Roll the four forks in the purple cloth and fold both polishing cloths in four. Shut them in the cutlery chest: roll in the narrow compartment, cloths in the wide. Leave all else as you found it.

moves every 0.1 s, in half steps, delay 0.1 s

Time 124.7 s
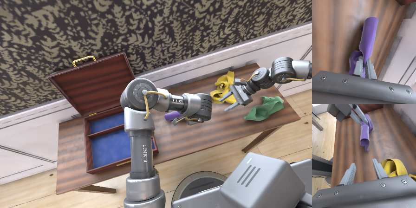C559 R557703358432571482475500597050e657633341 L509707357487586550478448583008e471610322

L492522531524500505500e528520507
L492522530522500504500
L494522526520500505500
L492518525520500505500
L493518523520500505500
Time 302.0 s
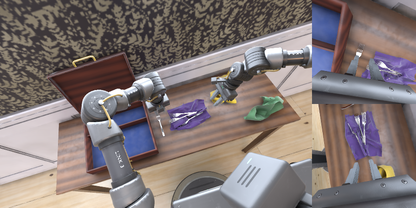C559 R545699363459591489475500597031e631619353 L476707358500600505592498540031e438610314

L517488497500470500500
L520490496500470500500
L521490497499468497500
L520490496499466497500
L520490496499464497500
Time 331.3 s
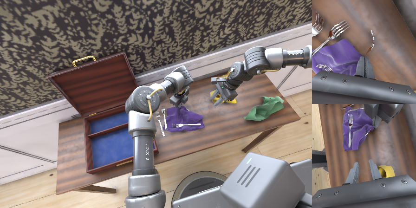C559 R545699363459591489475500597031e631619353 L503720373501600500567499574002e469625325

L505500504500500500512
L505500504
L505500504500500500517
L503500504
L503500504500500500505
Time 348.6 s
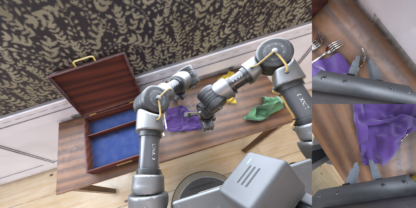C559 R530717336500600500485500599031e580618355 L496719383481597517565500576025e477627326

L499508502
hold
hold
hold
R500506500 L501500498500500500497
R497512501 L500500500500500500493
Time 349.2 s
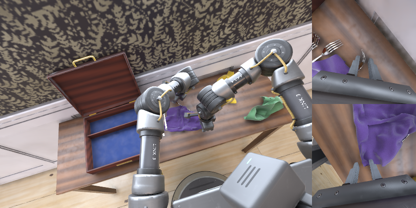C559 R530718336500600500485500599031e580618355 L496721383481597517565499576025e477628326

R497516501
R497512501
R497508501
hold
R500500500
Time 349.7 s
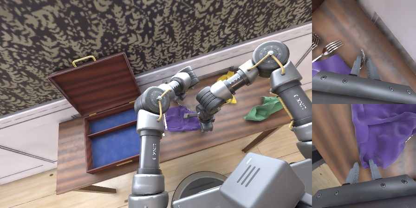C559 R530721337500600500485500599031e579621356 L496721383481597517565499576018e477628326

R500498500500500500494 L501500498500500500490
R501498498
hold
hold
R500500500500500500491 L500498500500500500493
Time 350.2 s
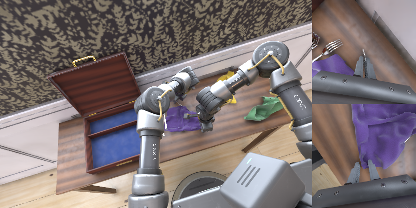C559 R530720337500600500485500599025e579621356 L496721383481597517565499576006e477628326

R501500498
R501500498500500500494
R500500496 L500500500
hold
hold
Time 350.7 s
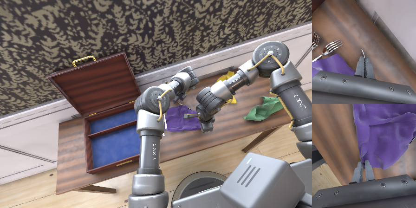C559 R530720336500600500485500599009e579621356 L496721383481597517565499576003e477628326

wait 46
R500500500500500500497
R501500498
hold
hold
hold
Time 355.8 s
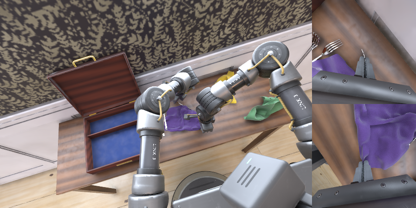C559 R530720336500600500485500599004e579621356 L496721383481597517565499576003e477628326

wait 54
R506494496
R512486494
R517482493
R519482493
R520486494
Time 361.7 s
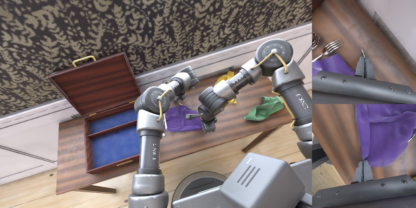C559 R533717335500600500485500599003e582618356 L496721383481597517565499576003e477628326

R522492495
R526496492
R528496493
R528496491
R530496492
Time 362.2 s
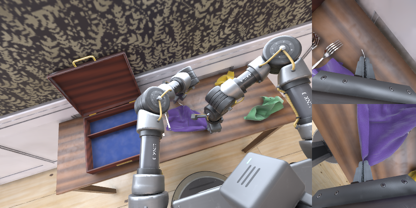C559 R539716333500600500485500599003e587617356 L496721383481597517565499576003e477628326

R529498494
R528498493e520490501
R526498492
R523498493
R520498494
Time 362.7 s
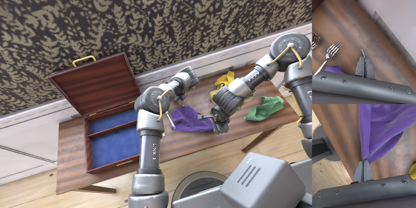C559 R546715332500600501485499599004e592615357 L496721383481597517565499576003e477628326

R518498495
R512498497
hold
hold
hold
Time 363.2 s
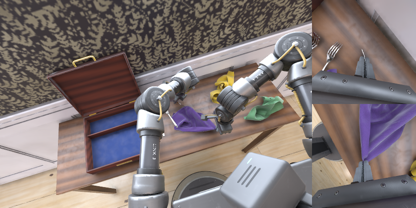C559 R548715331500600501485499599003e594615357 L496721383481597517565499576003e477628326

hold
hold
hold
hold
hold
R501500498498500499500
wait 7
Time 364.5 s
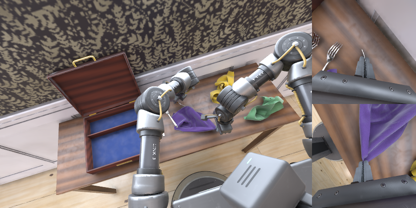C559 R548715331500600500485500599003e594615357 L496721383481597517565499576003e477628326

hold
hold
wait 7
R504500497
R508500497
R515500496
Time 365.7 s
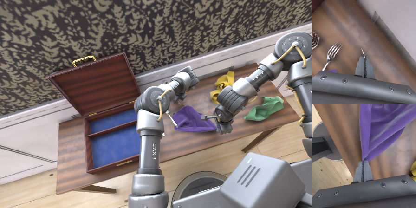C559 R549715331500600500485500599003e595615357 L496721383481597517565499576003e477628326

R517500497
R515500496
R512500494
hold
hold
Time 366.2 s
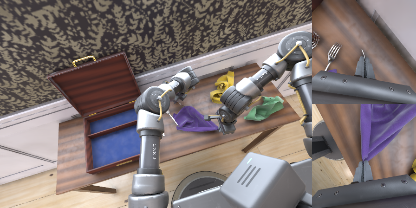C559 R552715330500600500485500599003e597616357 L496721383481597517565499576003e477628326

hold
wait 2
R505500498
R510500498
R515500496
R515500496
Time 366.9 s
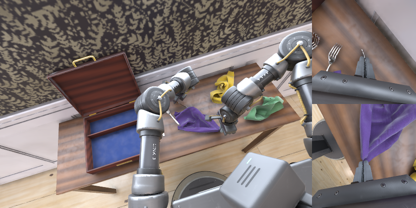C559 R553715330500600500485500599003e599616357 L496721383481597517565499576003e477628326

R514498498
R510498498
R505500498
hold
hold
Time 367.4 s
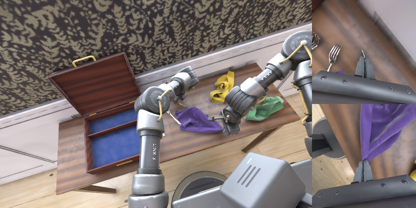C559 R556715329500600500485500599003e601616357 L496721383481597517565499576003e477628326

hold
R505500498
R510500498
R514500498
R515498496
R513498495
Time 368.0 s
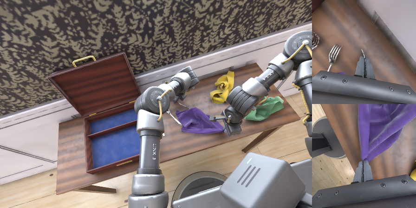C559 R558715329500600500485500599003e603616357 L496721383481597517565499576003e477628326

R511500496
hold
R503500499
hold
hold
L496496500502496501500
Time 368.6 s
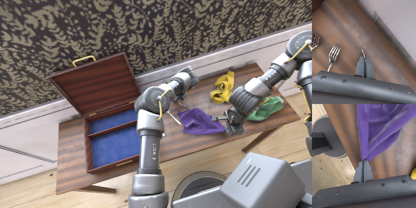C559 R560715329500600500485500599003e604616357 L496721383481597517565499576003e477628326

L493494501504490500500
L490490502504486500500
L488490501504484500500
L488488503506482501500
L488488503509482500500
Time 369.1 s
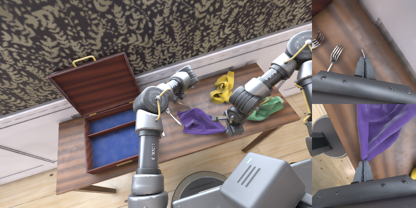C559 R560715329500600500485500599003e604616357 L493719384479596518556496583003e475627326

L488488503509480500500
L488488501507480499500
L488488503509478500500
L488486503509478500500
L488486503512476499500
